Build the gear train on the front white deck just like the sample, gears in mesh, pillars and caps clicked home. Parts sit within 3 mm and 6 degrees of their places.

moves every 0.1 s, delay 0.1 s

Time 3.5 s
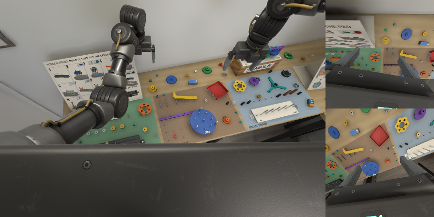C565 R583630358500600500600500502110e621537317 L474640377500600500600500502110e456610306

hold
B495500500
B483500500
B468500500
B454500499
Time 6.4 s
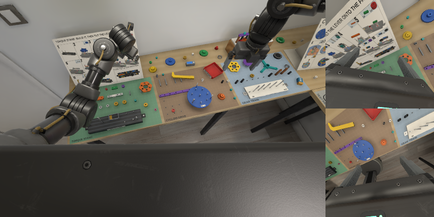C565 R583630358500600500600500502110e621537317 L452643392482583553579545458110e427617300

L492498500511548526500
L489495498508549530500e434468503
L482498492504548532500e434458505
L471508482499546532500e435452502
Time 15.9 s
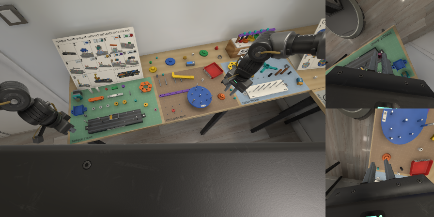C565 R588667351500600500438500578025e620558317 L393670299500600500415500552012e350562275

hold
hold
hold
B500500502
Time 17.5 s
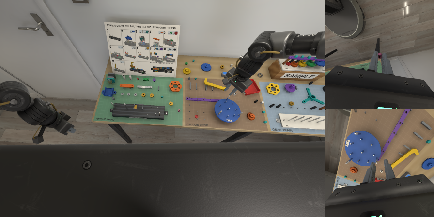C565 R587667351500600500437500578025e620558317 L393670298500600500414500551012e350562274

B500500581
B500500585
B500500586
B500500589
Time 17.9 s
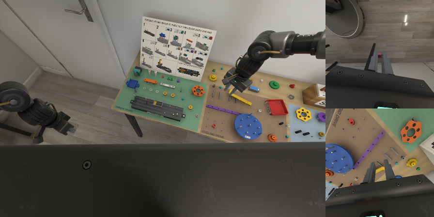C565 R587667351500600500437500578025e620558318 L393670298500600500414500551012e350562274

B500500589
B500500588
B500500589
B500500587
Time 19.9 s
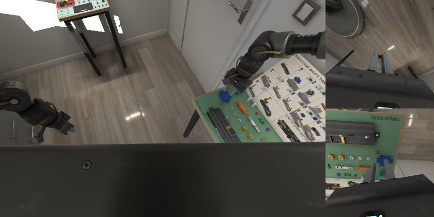C565 R588667351500600500437500578025e621558317 L393670299501600500414500551012e351562275

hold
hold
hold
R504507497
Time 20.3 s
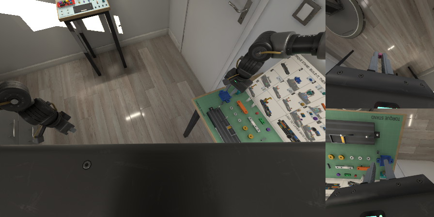C565 R588667351500600500437500578025e620558317 L393670299500600500414500551012e350562275

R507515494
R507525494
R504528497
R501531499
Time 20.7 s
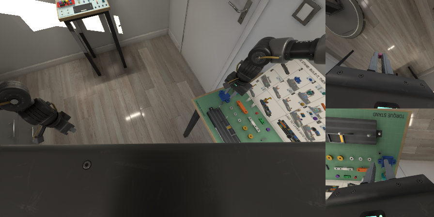C565 R589673349500600500437500578025e621561317 L393670299500600500414500551012e350562275

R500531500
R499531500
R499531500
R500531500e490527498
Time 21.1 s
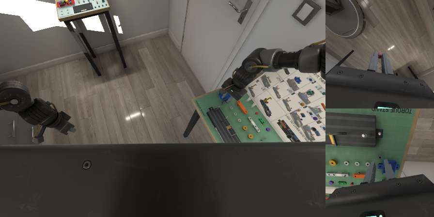C565 R590686349500600500437500578025e617571317 L393670299500600500414500551012e351562275

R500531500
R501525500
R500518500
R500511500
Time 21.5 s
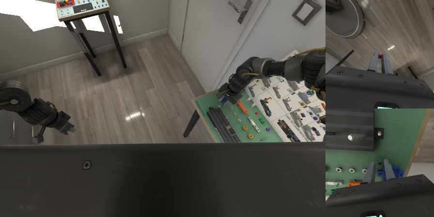C565 R590696349500600500437500578025e613579316 L393670299500600500414500551012e350562275

R500506500
hold
R500501500
hold
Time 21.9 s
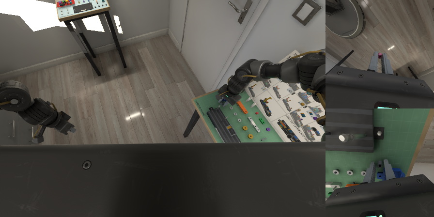C565 R590697349500600500437500578025e612580316 L393670299500600500414500551012e350562275

hold
hold
R500499500500500500475
hold
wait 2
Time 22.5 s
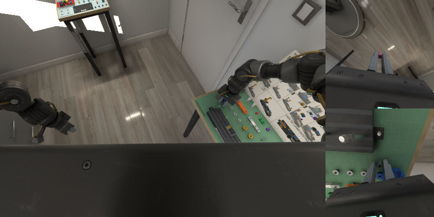C565 R590697349500600500437500578013e612581316 L393670299500600500414500551012e350562275

hold
hold
R500496500 L504497501
R500488500 L510491503500501500500
R500473500 L520481507500506500500
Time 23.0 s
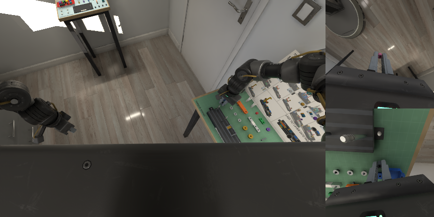C565 R590696349500600500437500578012e613579316 L395669299500600500414500551012e351562276

R501459500 L531471510500513500500
R499445499 L539463512500520500500
R497437499 L543459513500524501500
R487434497499493500500e514455501 L545458514500526500500e530480546
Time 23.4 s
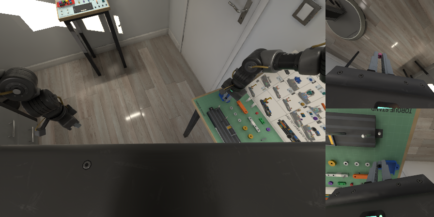C565 R589677349500600501437499578012e621567315 L408656303501600501428500569012e356558287

R476440494499481500500e503458506 L545458514499526500500
R464451491499466500500e491464512 L545459514499526500500e537469548
R457464490499455500500 L544459514500525500500e543463546
R454473489499448500500 L540462513500522500500e541462538
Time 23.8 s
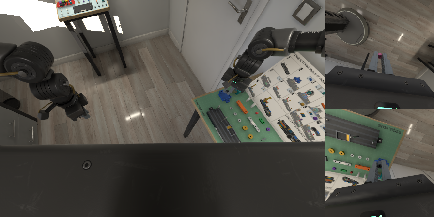C565 R578658346500600500413500550012e619553319 L425640309500600500455500589012e369547305

R453477489500446500500 L535467511500517500500e534467528
R452478488500445500500 L528474508499512500500e528472520
R451479487500446500500 L519482505e521477513
R451478488499446500500 L510490503500502500500e512483507
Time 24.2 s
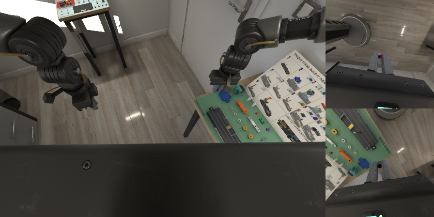C565 R562650342500600500400500490012e611547324 L435630312500600500471500596012e378538312

R451478488500446500500 Le506491503
R451478489500446500500 L501499500
R451479488500446500500
R452479489499446500500
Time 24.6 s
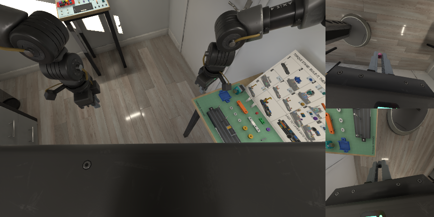C565 R544642338500600501431501428012e597540330 L437629313500600500471500596012e383533314

R453479488499446500500
R453478489500448501500
R455480489500452501500e457479503
R459482490500461500500
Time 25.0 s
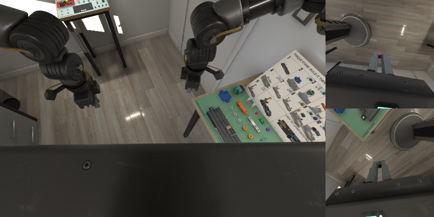C565 R524634333500600500500500400012e576531333 L437629313500600500471500596012e383533314

R463484491500471500500
R471487492500483500500
R479490495500492500500
R488494497
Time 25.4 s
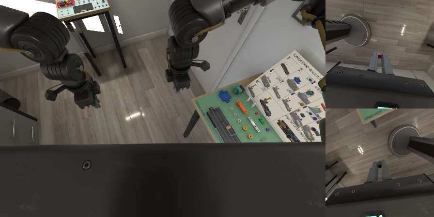C565 R514629330500600500527500404012e566527333 L437629313500600500471500596012e383533315

R495497499
hold
hold
hold
B500500504
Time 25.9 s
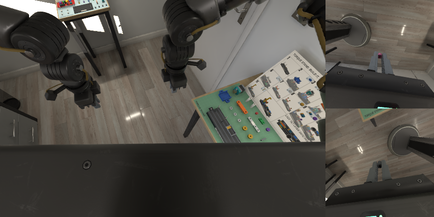C565 R511628330500600500528500404012e563526333 L437629313500600500471500596012e382533314

B500500515
B500500531
R498500499500499500500 L498500499 B500500546
B500500559
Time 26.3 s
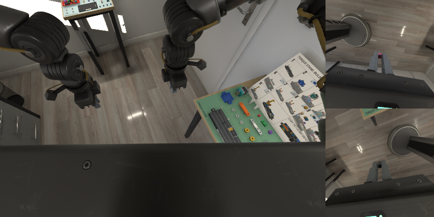C565 R511628330500600500528500404012e562526332 L436629313500600500471500596012e382533314

R496500499 B500500568
L498500499 B500500574
B500500574
B500500573
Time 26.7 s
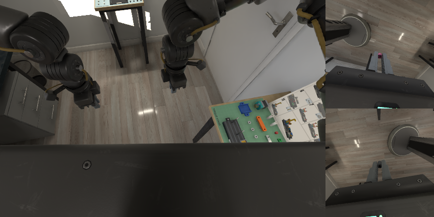C565 R511628330500600500529500404012e563526333 L437629313500600500471500596012e383533314

B500500566
B500500555
B500500541
R502500500 L502500500 B500500526
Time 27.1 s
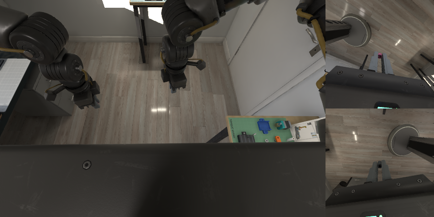C565 R511628330500600500529500404012e563526333 L436629313500600500471500596012e382533314

B499500509
R504500500 L503500501 B496500501
L503499501 B489500498
B481500499
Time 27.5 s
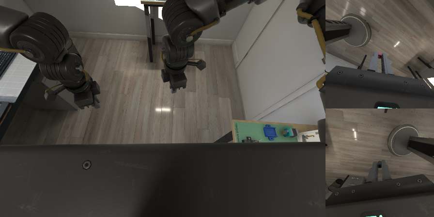C565 R511628330500600500529500404012e563526332 L437629312500600500471500596012e383533314

R499498497 B474500499
B468500500
B461500500
B454500499
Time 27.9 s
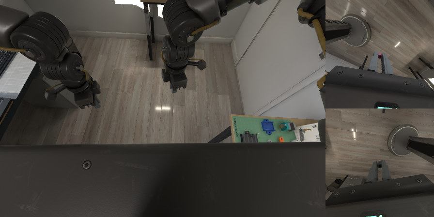C565 R511628330500600500529500404012e563526330 L437629313500600500471500596012e383533312

B449500499
B443500499
B438500499
B434500499
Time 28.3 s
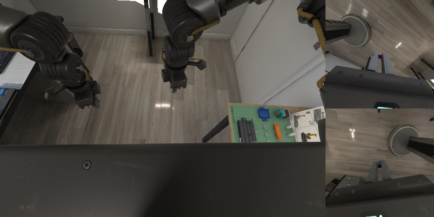C565 R511628329500600500529500404012e563526328 L437629312500600500471500596012e382533310

B431500499
B427500499
B426500499
B424500499
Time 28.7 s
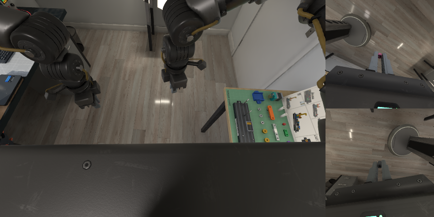C565 R511628330500600500529500404012e563526329 L437629313500600500471500596012e383533310

B423500499
R500500500 B422500499
B424500499
B425500499
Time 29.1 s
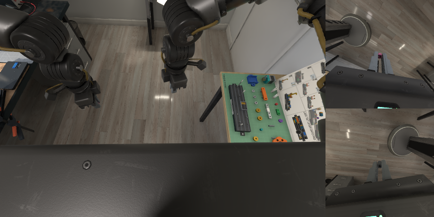C565 R511628330500600500529500404012e563526329 L437629313500600500471500596012e383533311

B427500499
B429500499
B433500499
L500500500 B437500499
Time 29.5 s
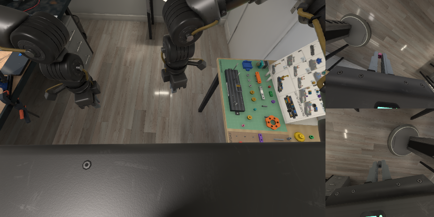C565 R511628330500600500529500404012e563526333 L437629313500600500471500596012e382533315

B442500499
B446500500
B452500500
B458500500
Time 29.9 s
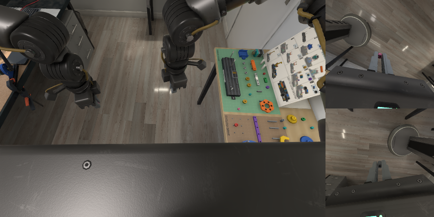C565 R511628330500600500529500404012e563526331 L437629313500600500471500596012e382533312

B466500499
B472500499
B479500500
B486500500
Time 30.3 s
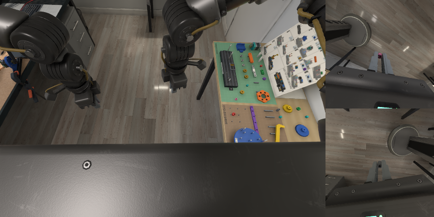C565 R511628330500600500529500404012e563526334 L437629313500600500471500596012e382534315

B493500500
B498500498
B501500494
B501500487
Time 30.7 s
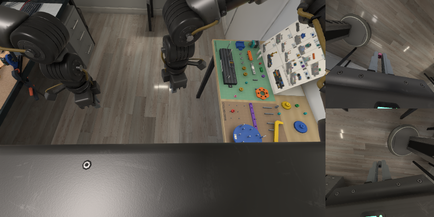C565 R511628330500600500529500404012e563526333 L437629313500600500471500596012e383533315

B500500481
B500500475
L502499499500501500500 B500500469
B500500463
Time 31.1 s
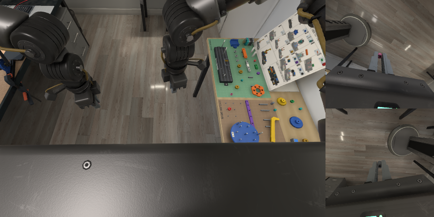C565 R511628330500600500529500404012e563526333 L437629313500600500471500596012e383533314

R501500500 B500500457
B500500453
R501500500500501500500 B500500447
B500500443
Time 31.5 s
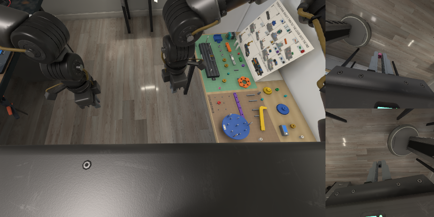C565 R511628330500600500529500404012e566526331 L437629313500600500472500596012e385533317

B500500437
R502500500 B500500434
L501500500 B500500430
R501500500 B500500427
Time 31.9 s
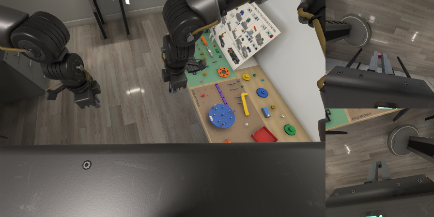C565 R512628330500600500528500404012e566526331 L437629313500600500472500596012e385534317

B500500422
B500500419
B500500417
B500500414
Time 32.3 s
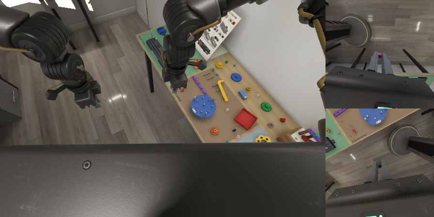C565 R512628330500600500528500404012e567526331 L437629313500600500472500596012e386534318

B500500412
B500500410
B500500410
B500500410
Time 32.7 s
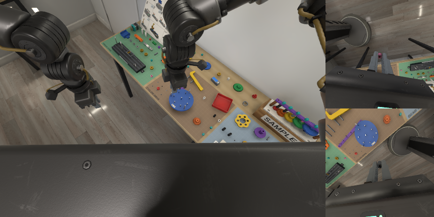C565 R512628330500600500528500404012e564526333 L437629313500600500472500596012e383534314

B500500409
B500500408
R501500499 B500500409
B500500410
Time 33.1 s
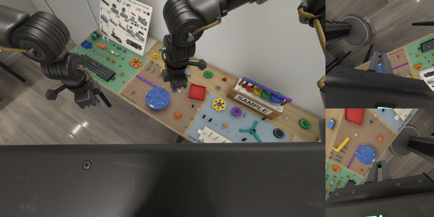C565 R512628330500600500528500404012e564526333 L437629313500600500472500596012e383534314

B500500412
B500500414
B500500415
B500500418
